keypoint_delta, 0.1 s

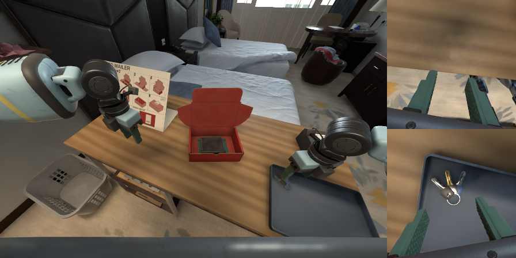R 361 442 193, 1 100 -1, 100 0 7, 66. L -210 347 286, 0 100 0, 88 0 -48, 40. Base. Head 0 47. Camera 527, 0 73 68, 100 0 0

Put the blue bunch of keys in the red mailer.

R500519499505500504495500496 L500500500 B500500500
